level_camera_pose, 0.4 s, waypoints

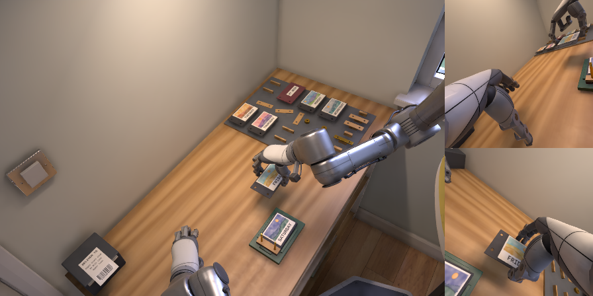R 76 856 624, -2 100 2, -79 -3 61, 66, tips 12 9 134, 26 92 135, 7 92 135, -11 46 62. L -144 889 400, 6 94 33, 24 31 -92, 104, tips 9 10 133, 25 -112 135, 6 -113 135, -11 -113 131. Base. Camera 956, -6 75 66, 100 9 0
R519714406498600502421497561066t500500500i500500500m500500500r500500500 L464722350506594533524531408104t500500500i500500500m500500500r500500500 B500500500

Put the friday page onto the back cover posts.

R524715375498600502420498561052t500507500i500496500m499497500
